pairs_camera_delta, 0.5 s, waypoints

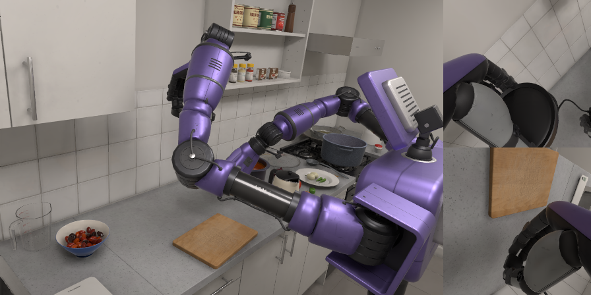R -13 155 1664, -68 31 66, -30 71 -64, 31, tips 26 53 217, 36 110 220, 7 111 219, -22 105 213, -48 109 191. L -105 -152 1416, -12 92 37, 54 37 -75, 168, tips 26 18 216, 36 -177 220, 7 -184 220, -22 -178 213, -49 -177 182. Camera 875, 10 -94 -34

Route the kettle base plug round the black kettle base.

R: position x=+86 y=+1 z=+89 rotation rx=-21.7 ry=+9.6 rz=-21.3 grip=-15 thumb thumb_x=+1 thumb_y=+15 thumb_z=-4 index index_x=+0 index_y=-11 index_z=-3 middle middle_x=+0 middle_y=-6 middle_z=-2 | L: position x=+30 y=+118 z=+1 rotation rx=+2.1 ry=-22.5 rz=-9.0 grip=-10 thumb thumb_x=+0 thumb_y=-19 thumb_z=+5 index index_x=+2 index_y=+8 index_z=+2 middle middle_x=-1 middle_y=+13 middle_z=+1 ring ring_x=+0 ring_y=+0 ring_z=+0 little little_x=+1 little_y=-1 little_z=+0
